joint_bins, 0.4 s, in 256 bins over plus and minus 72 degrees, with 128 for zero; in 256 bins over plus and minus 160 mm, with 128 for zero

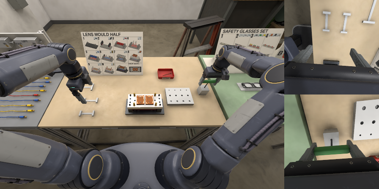R joints 26 34 11 74 -27 68 -9, 520 -417 98, 0 0 -100, -1 100 0, 83. L joints 2 6 2 105 -22 70 -82, 387 278 189, 0 0 -100, 100 0 0, 106. Torso joints 513. Base. Head 0 55. Camera 45 -1 656, 57 0 -82, 0 -100 0

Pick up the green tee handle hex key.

127 125 128 125 129 134 127 161 128 128 128 128 128 128 128 246 128 128 128 128 128 128
